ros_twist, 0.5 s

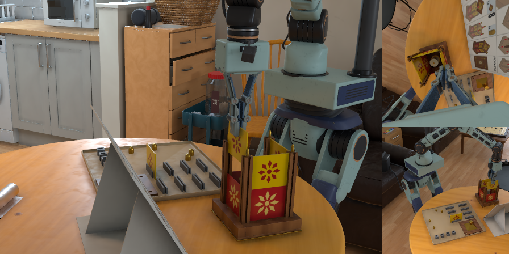R 583 247 231, 0 0 -100, 93 -38 0, 2. Base. Camera 1332 952 535, -63 -72 -29, -76 65 2

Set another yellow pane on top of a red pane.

twist: {linear: {x: 0.000, y: 0.001, z: -0.089}, angular: {x: 0.00, y: 0.00, z: 0.00}}
gripper: {position: 0.000}
cmd_vel: {linear: {x: 0.000, y: 0.000}, angular: {z: 0.000}}
